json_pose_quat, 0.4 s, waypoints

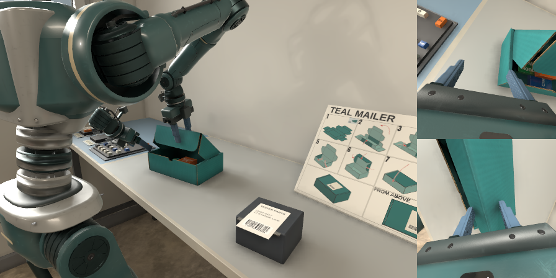R 427 -24 152, 24 0 -97, 97 -1 24, 51. L 387 172 90, 75 0 -66, 0 -100 0, 89. Base. Camera -274 -650 422, 77 57 -29, 59 -81 -2
{"right": {"position": [0.427, -0.024, 0.152], "rotation": [0.084, 0.704, 0.700, 0.085], "gripper": 0.051}, "left": {"position": [0.387, 0.172, 0.090], "rotation": [0.001, 0.911, -0.001, 0.413], "gripper": 0.089}, "base": [0.000, 0.000, 0.000]}

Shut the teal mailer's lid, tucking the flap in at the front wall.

{"right": {"position": [0.412, -0.023, 0.128], "rotation": [0.159, 0.691, 0.687, 0.158], "gripper": 0.050}, "left": {"position": [0.387, 0.172, 0.084], "rotation": [-0.002, 0.912, -0.002, 0.411], "gripper": 0.090}}
